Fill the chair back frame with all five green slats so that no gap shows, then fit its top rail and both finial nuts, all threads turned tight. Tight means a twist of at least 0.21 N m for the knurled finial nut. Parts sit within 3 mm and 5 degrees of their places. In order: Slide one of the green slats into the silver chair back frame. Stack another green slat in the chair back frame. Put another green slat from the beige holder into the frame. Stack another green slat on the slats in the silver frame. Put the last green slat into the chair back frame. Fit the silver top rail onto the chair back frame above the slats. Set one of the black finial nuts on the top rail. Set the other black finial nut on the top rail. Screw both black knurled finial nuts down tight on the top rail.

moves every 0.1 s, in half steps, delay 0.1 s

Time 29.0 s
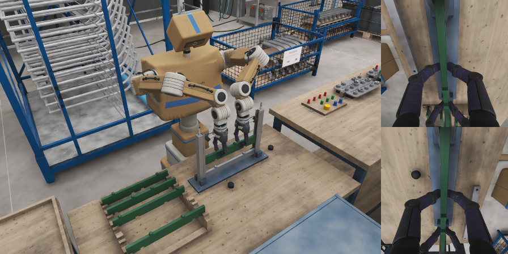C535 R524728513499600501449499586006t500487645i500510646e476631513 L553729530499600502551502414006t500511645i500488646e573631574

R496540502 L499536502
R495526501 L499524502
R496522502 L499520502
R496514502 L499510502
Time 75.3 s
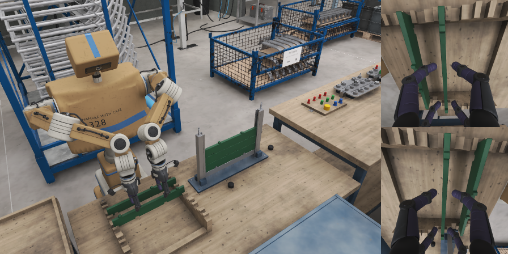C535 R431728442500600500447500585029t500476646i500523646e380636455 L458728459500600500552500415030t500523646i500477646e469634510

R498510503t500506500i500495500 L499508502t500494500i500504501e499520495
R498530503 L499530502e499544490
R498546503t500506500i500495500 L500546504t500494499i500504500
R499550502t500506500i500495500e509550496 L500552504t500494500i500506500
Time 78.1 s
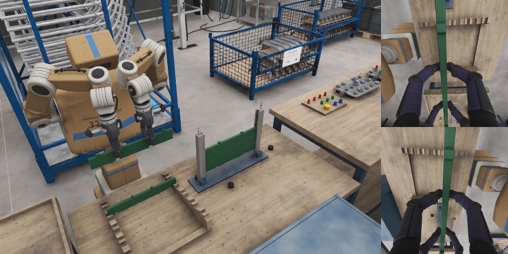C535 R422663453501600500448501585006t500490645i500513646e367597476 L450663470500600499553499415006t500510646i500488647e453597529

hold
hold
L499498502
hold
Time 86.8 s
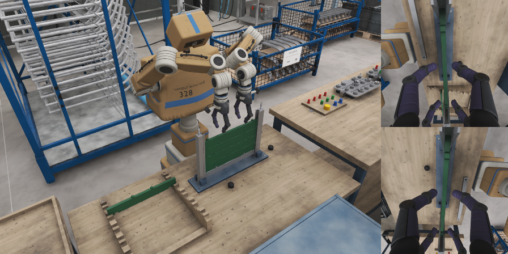C535 R525681513500600501446499584031t500477646i500524646e470603529 L553680530499600500553501415030t500524646i500477647e562604587

R496412514500502500500 L497412517
R495418520498502499500 L495418523498498499500
R495450516 L496450518
L499482509
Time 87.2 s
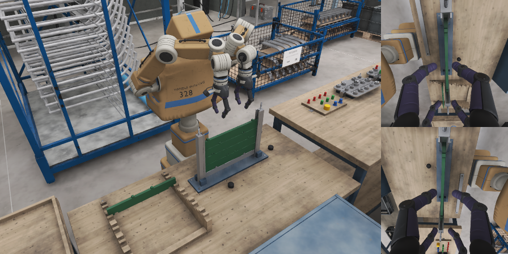C535 R524663516501600500447501585030t500477646i500523646e470597540 L552663533500600499554499416030t500524646i500477647e554598592

R500498500
hold
hold
L497498505
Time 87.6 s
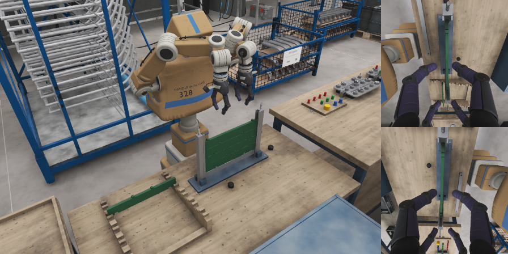C535 R525662515500600500447500585030t500477646i500523646e471598540 L552662533500600500554500416030t500524646i500477647e554598592

hold
L498500503
R498498503 L498500503
hold
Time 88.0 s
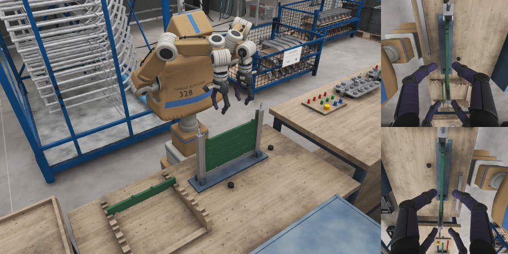C535 R524662516500600500447500585030t500477646i500523646e471598540 L552662533500600500554500416030t500524646i500477647e554598592

hold
hold
B500498500
B500492500
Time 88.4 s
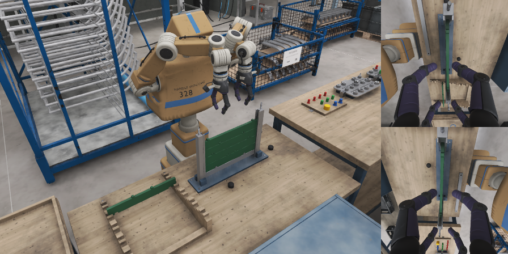C535 R524662516500600500447500585030t500477646i500523646e470597540 L552662533500600500554500416030t500524646i500477647e554598592

B499484500
B499475500
B499466500
B498458499
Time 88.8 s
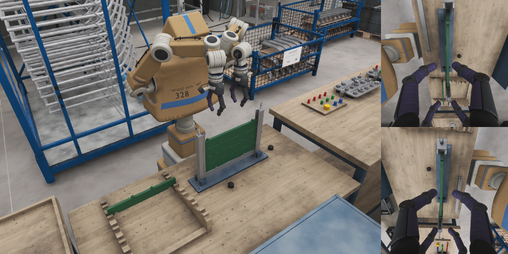C535 R515662511500600500447500585030t500477646i500523646e461597535 L543662528500600500554500416030t500524646i500477647e545598587

B498451499
B498445500
B498440500
B497435499
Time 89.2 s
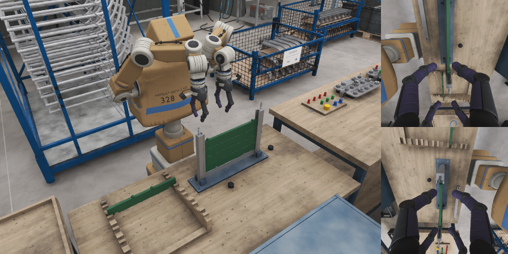C535 R495662499500600500447500585030t500477646i500523646e441597523 L523662517500600500554500416030t500524646i500477647e525598575

B497432499
B497431499
B497428499
B497429499
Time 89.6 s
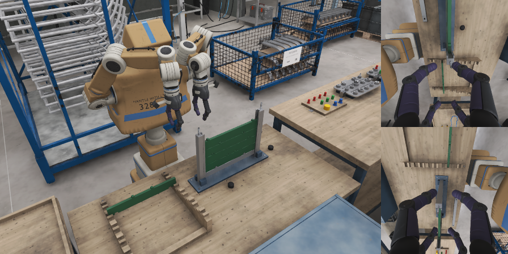C535 R469662484500600500447500585030t500477646i500523646e415597509 L497662502500600500553500415030t500524646i500477647e499598560

B497431499
B497434499
B498438500
B498442500
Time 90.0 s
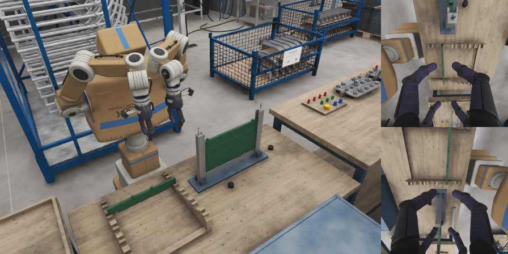C535 R443662470500600500447500585030t500477646i500523646e390597495 L471662487500600500553500415030t500524646i500477647e474598546

B498449499
R500498504 B498457499
L503498507500500500500 B498464500
B499473500
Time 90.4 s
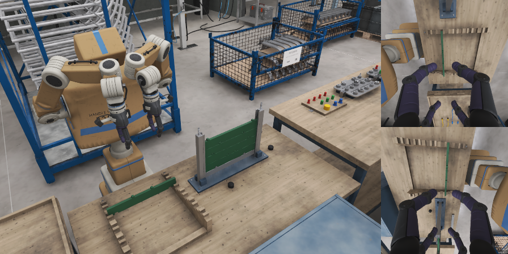C535 R426662460500600500448500585030t500477646i500523646e373598485 L454662477500600500553500415030t500524646i500477647e457598536

B500480500
B500489500
hold
hold
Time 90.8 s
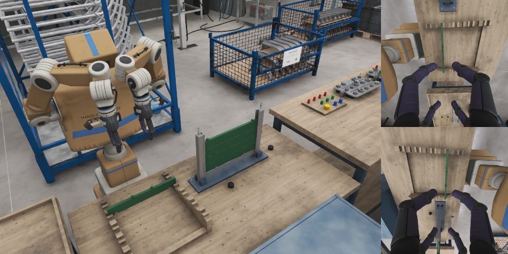C535 R421662457500600500448500585030t500477646i500523646e368598482 L449662474500600500553500415030t500524646i500477647e452598533

hold
hold
hold
R495544504 L498544503e536510494
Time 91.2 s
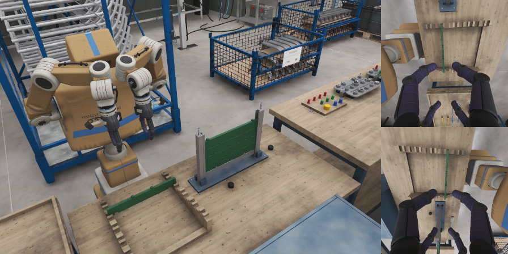C535 R422662457500600500448500585030t500477646i500523646e368597482 L450662475500600500553500415030t500524646i500477647e452598533

R494590506 L496590507e568524484
R497608505 L497608505
R497602505 L497602505
R495606509 L495606509
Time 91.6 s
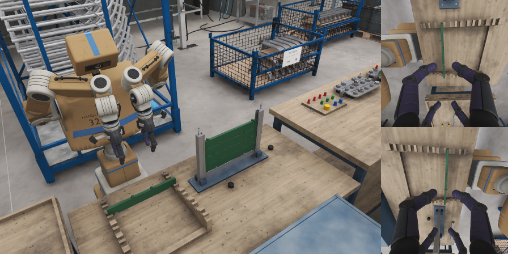C535 R421684458500600500447500585030t500477646i500523646e366606467 L449684476500600501553500415030t500524646i500477647e465605529

R493604508 L493602508
R493604508 L495604509
R494604506 L496604507
R494604506 L497604505
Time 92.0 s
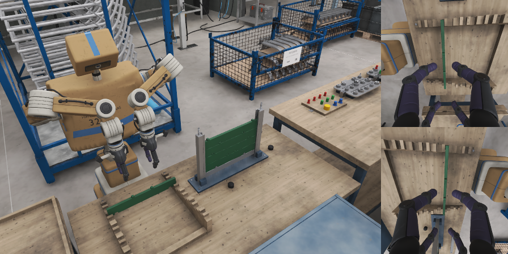C535 R420707459500600500448500585030t500477646i500523646e368618458 L448707477500600500553500415030t500524646i500477647e472617523

R494604506e518560481 L496602507
R494604506 L496604507
R496594507 L496596507
R497560505 L497560505
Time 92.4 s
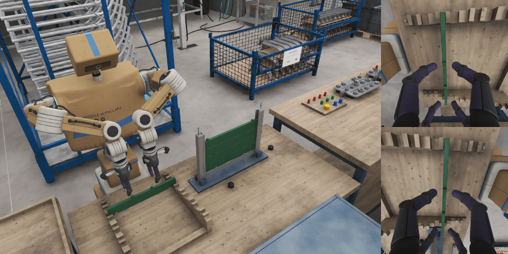C535 R419730460500600500447499585030t500477646i500523646e372632454 L448730477500600501553501415030t500524646i500477647e474632517

R496520502 L498518503
hold
hold
hold
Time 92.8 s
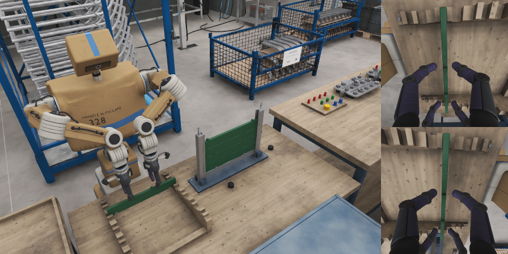C535 R419733460500600500448500585030t500477646i500523646e373634454 L447733478500600500553500415030t500524646i500477647e474634517

L500498500
R500496500
R501496498
hold
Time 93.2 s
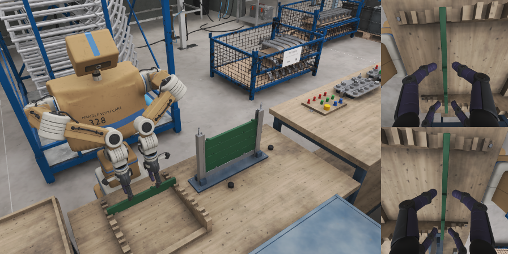C535 R419733460500600500447500585030t500477646i500523646e373634454 L447733477500600500553500415030t500524646i500477647e474634517

hold
hold
R498518503t500505500i500496500 L499518502t500494500i500505500
R498542503 L499540502
R499552502t500505500i500496500 L499552502t500494500i500505500
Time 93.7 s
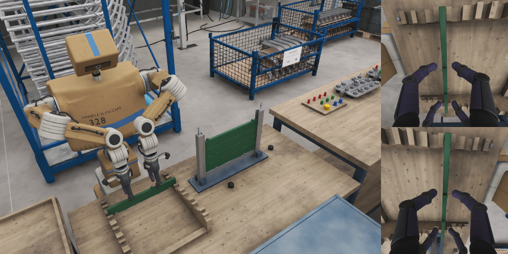C535 R419736460500600500447500585025t500479646i500522646e374637454 L447736478500600500553500415025t500520646i500479647e473637515

R497546501t500505500i500496500 L499546502t500494500i500505500
R498528503t500505500i500496500 L498528503t500494500i500505500
Rt500505500i500496500 Lt500494500i500505500
Rt500505500i500496500 Lt500499500i500505500
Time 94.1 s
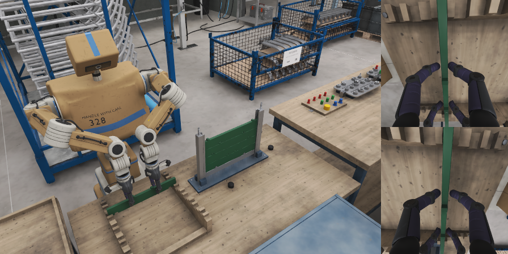C535 R419744460500600500447500585014t500486646i500517646e375642454 L447744477500600500553500415012t500513646i500485647e473642514

R497496501t500505500i500496500 Li500505500
Rt500502500i500496500 Lt500495498i500505498
Rt500503499i500496499 Lt500487495i500514494
Rt500509495i500486494 Lt500482491i500522488
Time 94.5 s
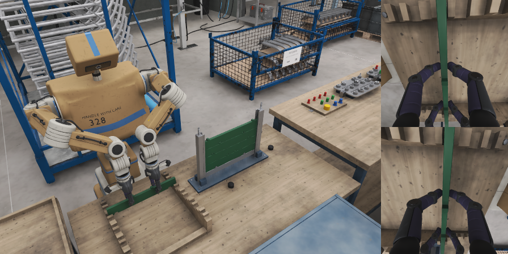C535 R419744460500600500447500585009t500489646i500514647e375642454 L447744477500600500553500415008t500511646i500487647e473642514

R499492502t500515492i500478489 L499492502t500482491i500524487
R499464502t500516492i500476488 L499464502i500525487
R499430502i500476488 L499430502t500483492
R499404502 L500402500
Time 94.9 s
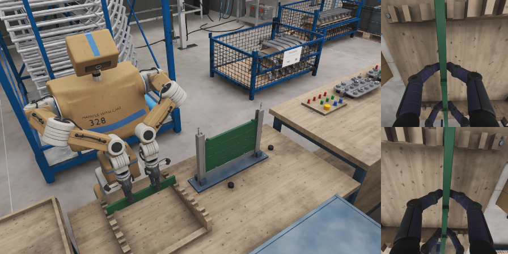C535 R419737460500600500448500585006t500490645i500513646e373637453 L447737477500600500553500415006t500510646i500488646e474637516

R500388500e481426512 L501388498
R501384498e483426518 L500386500
R501384498e482432522 L500386500
R501384498e482436526 L501384498
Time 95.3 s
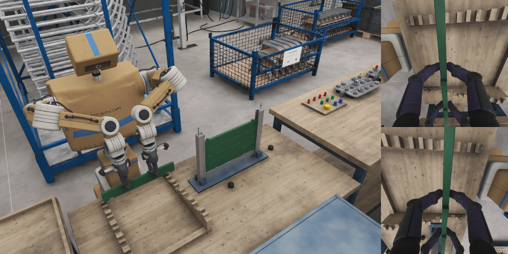C535 R420713459500600500447501585006t500490645i500513646e368621456 L448713477500600499553499415006t500510646i500488646e474622521

R501384498e486440531 L501384498
R501382498e489440538 L501382498
R501386498 L500386500
R499386497 L500386500
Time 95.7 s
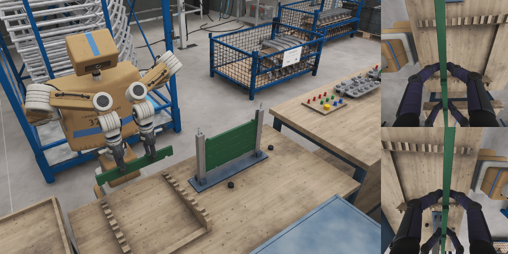C535 R420689458500600500448500585006t500490645i500513646e365608464 L448689476500600500553500415006t500510646i500488646e469608528

R500384500 L501384498e435444531
R500386500e511452579 L501386498e419448531
R498394499e518460583 L501392498e417464522
R498432499 L499432502
